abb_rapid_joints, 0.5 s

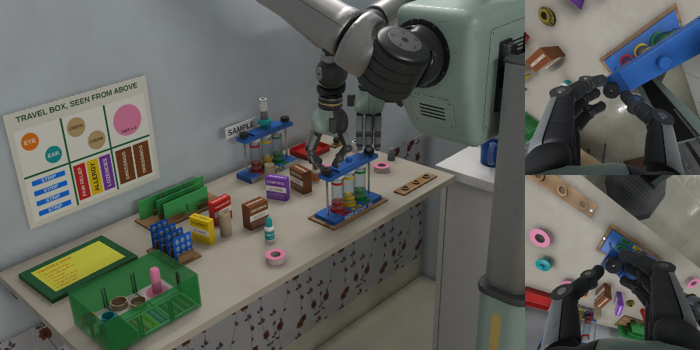R joints 100 29 -109 125 -70 2 58, 390 -91 1074, -4 6 -100, -59 80 7, 29, tips 0 -22 144, 23 18 146, 0 25 147, -23 18 146. L joints 119 12 -128 127 -53 4 -112, 387 77 1076, 4 5 -100, -63 -77 -7, 29, tips 0 21 144, 23 -17 145, 0 -26 147, -23 -17 145. Torso joints 901. Base. Camera -643 1193 1759, 68 -59 -42, -68 -73 -6
T_ROB_R: MoveAbsJ [100.4,29.2,-108.5,125.0,-70.3,1.7,57.7], vmax, fine, tool0;
T_ROB_R: g_MoveTo 29.3;
T_ROB_R: Set_thumb [0.0,-21.5,144.5];
T_ROB_R: Set_index [23.0,18.3,145.9];
T_ROB_R: Set_middle [0.0,25.5,147.2];
T_ROB_R: Set_ring [-23.0,17.7,145.8];
T_ROB_L: MoveAbsJ [118.8,11.7,-127.7,127.1,-52.6,4.0,-111.5], vmax, fine, tool0;
T_ROB_L: g_MoveTo 29.4;
T_ROB_L: Set_thumb [0.0,20.9,144.4];
T_ROB_L: Set_index [23.0,-17.3,145.3];
T_ROB_L: Set_middle [0.0,-26.2,147.3];
T_ROB_L: Set_ring [-23.0,-16.5,144.8];
Set_torso [901.4];
Set_base [0.0,0.0,0.0];

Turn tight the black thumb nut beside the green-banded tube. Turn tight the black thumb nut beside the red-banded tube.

T_ROB_R: MoveAbsJ [104.2,23.7,-112.6,122.5,-69.3,5.6,-7.1], vmax, fine, tool0;
T_ROB_R: g_MoveTo 34.4;
T_ROB_R: Set_thumb [0.0,-26.8,144.5];
T_ROB_R: Set_index [23.0,24.3,146.9];
T_ROB_R: Set_middle [0.0,25.5,146.2];
T_ROB_R: Set_ring [-23.0,24.7,146.8];
T_ROB_L: MoveAbsJ [113.3,15.3,-122.4,123.1,-59.5,7.9,-49.1], vmax, fine, tool0;
T_ROB_L: g_MoveTo 34.2;
T_ROB_L: Set_thumb [0.0,26.2,144.4];
T_ROB_L: Set_index [23.0,-24.2,145.9];
T_ROB_L: Set_middle [0.0,-26.2,146.3];
T_ROB_L: Set_ring [-23.0,-24.5,145.8];
Set_base [0.0,0.1,0.0];
